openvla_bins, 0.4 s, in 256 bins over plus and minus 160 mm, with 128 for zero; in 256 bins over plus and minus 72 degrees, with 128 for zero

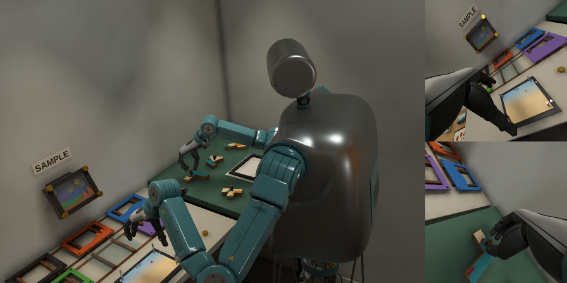R -95 112 1770, 11 89 44, -96 -2 29, 22, tips 15 29 124, 24 65 125, 6 65 125. L -193 291 1228, 11 89 44, 90 11 -43, 96, tips 15 12 123, 21 -106 124, 4 -106 125. Base. Camera 1787, -11 -89 -44

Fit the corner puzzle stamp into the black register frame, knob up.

129 139 134 128 128 128 46 128 131 128 128 127 128 128 127 128 128 128 128 128 128 128 255 128 128 128 128 128 128 128 128 128 128 128 128
